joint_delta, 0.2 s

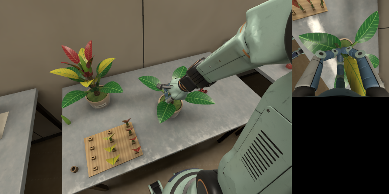R joints 18 1 138 53 22 -19, 380 -54 289, 40 15 -90, 66 -73 17, 1, tips 0 -6 145, 8 5 146, -10 5 146. Torso joints 288. Base. Head -20 53. Camera 41 185 811, 57 -21 -80, -34 -94 0

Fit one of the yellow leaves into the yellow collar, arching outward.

R594531481610583267499t500502499i486498493m514496492 B500500500
